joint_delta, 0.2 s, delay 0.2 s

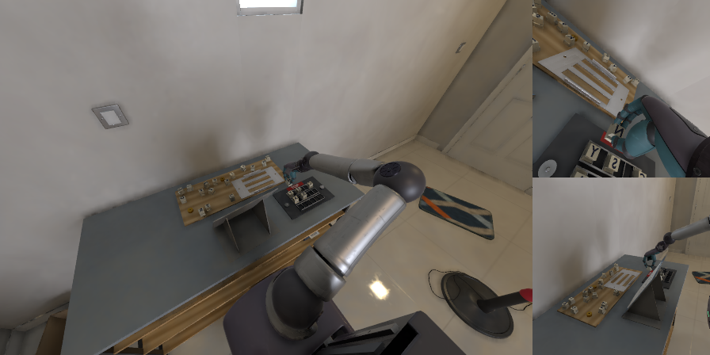R joints 82 60 58 91 -44 25 -17, 522 -335 847, 1 0 -100, 100 -1 1, 17, tips 15 29 124, 24 61 125, 6 61 125, -10 43 56, -22 42 51. Torso joints 629. Base. Head -31 44. Camera 12 109 1518, 61 -36 -70, -51 -86 0

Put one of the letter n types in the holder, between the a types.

R641501542590497499434485t501512497i499494498m500494498r500501500l500500500 B500500500
